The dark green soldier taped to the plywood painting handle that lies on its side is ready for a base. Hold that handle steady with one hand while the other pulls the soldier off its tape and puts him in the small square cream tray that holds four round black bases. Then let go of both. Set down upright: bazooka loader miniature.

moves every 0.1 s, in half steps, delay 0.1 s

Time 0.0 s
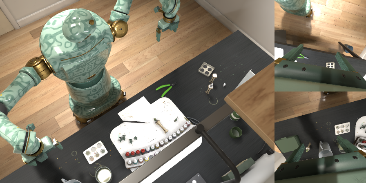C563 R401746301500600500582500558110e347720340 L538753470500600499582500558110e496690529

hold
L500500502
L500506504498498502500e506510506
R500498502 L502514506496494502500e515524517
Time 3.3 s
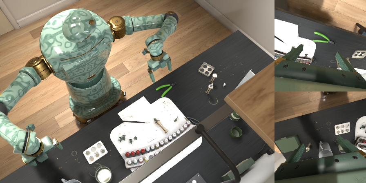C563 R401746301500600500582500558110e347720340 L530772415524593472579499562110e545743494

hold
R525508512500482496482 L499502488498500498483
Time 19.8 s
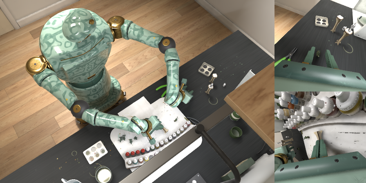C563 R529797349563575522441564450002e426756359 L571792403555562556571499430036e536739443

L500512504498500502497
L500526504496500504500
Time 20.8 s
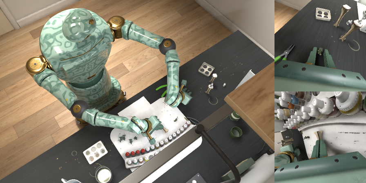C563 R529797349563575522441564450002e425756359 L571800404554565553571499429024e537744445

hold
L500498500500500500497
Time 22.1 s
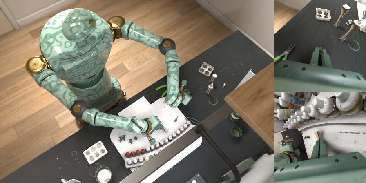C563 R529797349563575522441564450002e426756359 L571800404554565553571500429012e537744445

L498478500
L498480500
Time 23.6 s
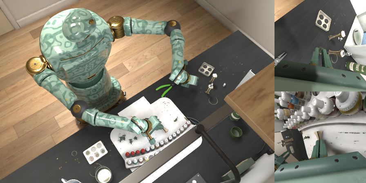C563 R529797349563575522441564450002e425756359 L580786414560577522576454455012e545739475

L541494551438480500500
L541498551438480502500
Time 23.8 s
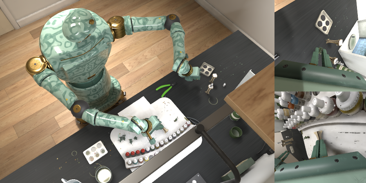C563 R530797349563575522441564450002e426756359 L585785420560580508578444473012e545740488

L539502551437480506500
L537506549439480510500
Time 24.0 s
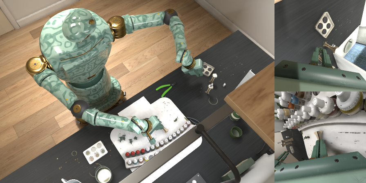C563 R530797349563575522441564450002e426756359 L589785425559580493580440492012e543742500

L537510547439480514500
L535514546439482518500
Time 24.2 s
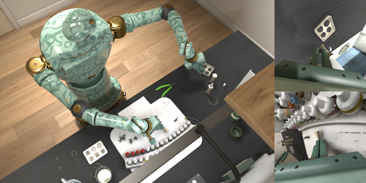C563 R530797349563575522441564450002e426756359 L593786430558579479582444512012e539743511

L533518544438484522500
L529518540442484526500
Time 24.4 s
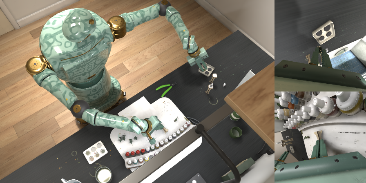C563 R530797349563575522441564450002e426756359 L597788435554576465584454530012e535744520

L524516532450486525500
L519514523461490519500
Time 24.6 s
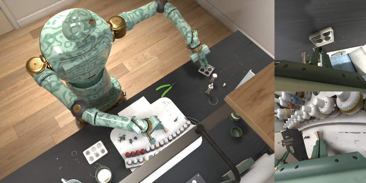C563 R530797350563575522441564450002e426756359 L601790440550572452585470543012e531744525

L511510517473494514500e493506514
L505506510483496509500e495506508
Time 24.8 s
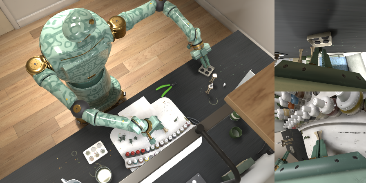C563 R530797349563575522441564450002e426756359 L603791442546568443585484550012e530744528

Le500504502
L500498502
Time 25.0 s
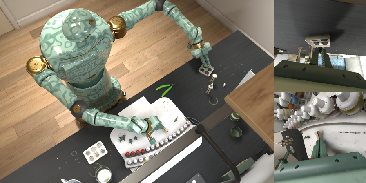C563 R530797349563575522441564450002e426756359 L604792444545566440585490552012e529745529

hold
hold
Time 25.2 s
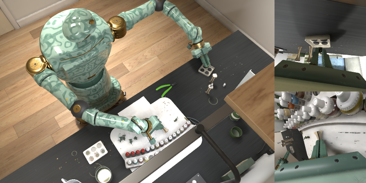C563 R530797349563575522441564450002e426756359 L604792444545566439585491552012e529745529

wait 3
L498498498
hold
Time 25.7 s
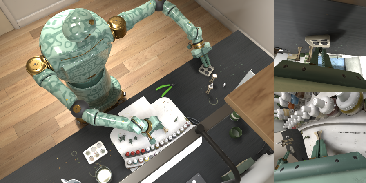C563 R530797349563575522441564450002e426756359 L604792444545566440585491552012e529745529

hold
hold
L496506500500500502500
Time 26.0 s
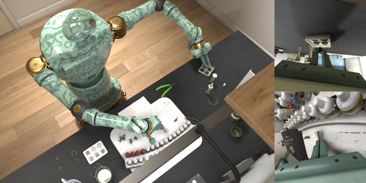C563 R530797349563575522441564450002e426756359 L604792443545566439585491552012e529745529

L496514498500500504500
L496518496
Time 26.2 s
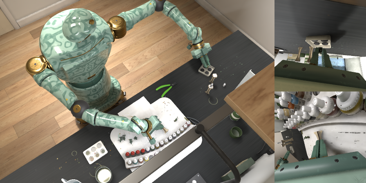C563 R530797349563575522441564450002e426756359 L604793443544566440585491552012e529745528

L496516496500500502500
L498514498
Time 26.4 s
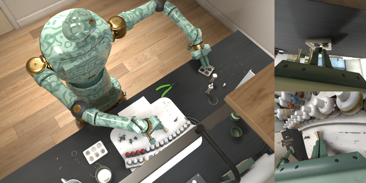C563 R530797349563575522441564450002e426756359 L603795443543567439585492552012e530745528

L498510500
L498506502
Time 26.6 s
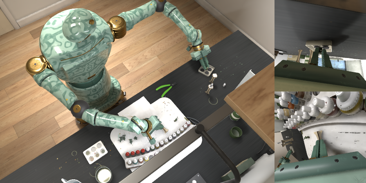C563 R530797349563575522441564450002e426756359 L603797443543567439585493552012e530745527

L500504502
hold
